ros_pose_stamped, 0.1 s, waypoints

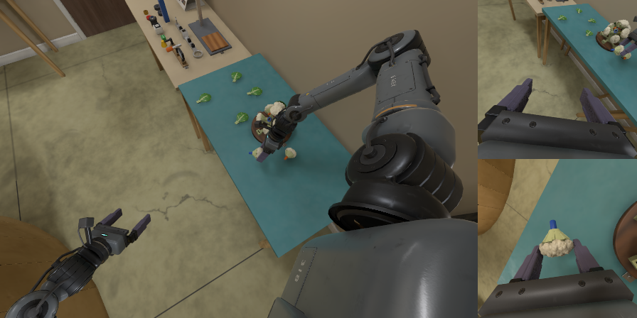R 298 -446 107, 22 36 -91, 26 -92 -30, 60. L 538 41 256, 20 -72 -66, -94 -33 7, 94. Base. Camera 190 -52 919, 21 -36 -91, -87 -50 0
right_pose: {position: {x: 0.2983, y: -0.4456, z: 0.1065}, orientation: {x: -0.970, y: -0.113, z: -0.131, w: 0.168}}
right_gripper: {position: 0.0604}
left_pose: {position: {x: 0.5378, y: 0.0408, z: 0.2564}, orientation: {x: 0.752, y: -0.516, z: 0.316, w: 0.264}}
left_gripper: {position: 0.0940}
base: {forward: 0.0000, left: 0.0000, turn_left: 0.000}

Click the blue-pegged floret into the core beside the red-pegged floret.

right_pose: {position: {x: 0.3259, y: -0.4691, z: 0.1297}, orientation: {x: -0.973, y: 0.142, z: -0.074, w: 0.167}}
right_gripper: {position: 0.0504}
left_pose: {position: {x: 0.5380, y: 0.0408, z: 0.2565}, orientation: {x: 0.751, y: -0.516, z: 0.316, w: 0.264}}
base: {forward: 0.0003, left: 0.0002, turn_left: 0.001}
